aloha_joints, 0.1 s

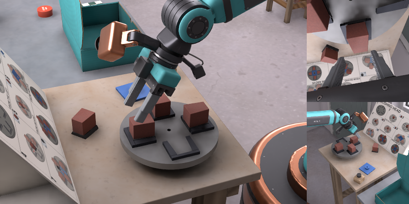R joints 12 -4 111 -1 42 2, 703 -141 120, 49 -12 -86, 23 97 0, 53. Camera 1159 538 725, -48 -65 -58, -81 59 1
[0.213, -0.065, 1.941, -0.017, 0.735, 0.027, 0.48]

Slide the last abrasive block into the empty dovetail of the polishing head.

[0.317, -0.033, 1.899, 0.195, 0.757, -0.375, 0.52]
